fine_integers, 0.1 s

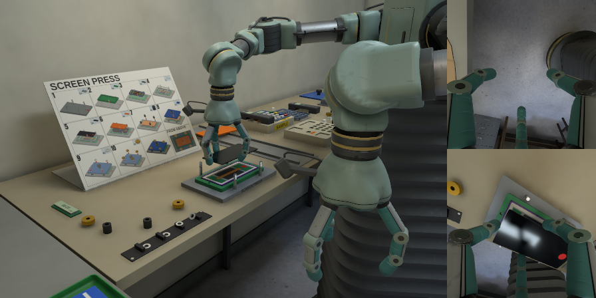R 513 46 886, 0 -1 -100, -58 -81 1, 80, tips 0 -48 147, 42 24 147, -42 24 147. L 304 506 919, -1 1 -100, 20 -98 -1, 95, tips 0 55 146, 48 -28 146, -48 -27 147. Base. Camera 430 952 1229, 8 -94 -34, -100 -9 0
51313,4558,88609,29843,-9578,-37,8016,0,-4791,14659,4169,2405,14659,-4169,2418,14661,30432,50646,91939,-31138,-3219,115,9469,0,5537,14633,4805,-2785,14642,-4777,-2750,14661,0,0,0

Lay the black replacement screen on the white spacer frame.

51497,4903,87924,29889,-9595,31,6546,0,-4651,14647,3886,2293,14649,-3872,2293,14650,30432,50562,91999,-31123,-3219,113,9530,0,5580,14630,4843,-2794,14641,-4779,-2731,14655,3,3,2
